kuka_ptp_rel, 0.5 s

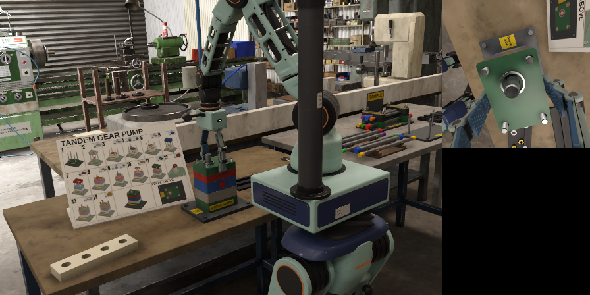R joints -35 25 -31 120 20 39 80, 435 56 163, 0 0 -100, 100 0 0, 85. Torso joints 425. Base. Camera -723 800 608, 80 -54 -27, -57 -82 -5

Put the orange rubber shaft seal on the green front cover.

PTP_REL {A1 0.43, A2 0.06, A3 0.25, A4 0.13, A5 0.36, A6 -0.08, A7 -0.52}
GRIP(97.6)
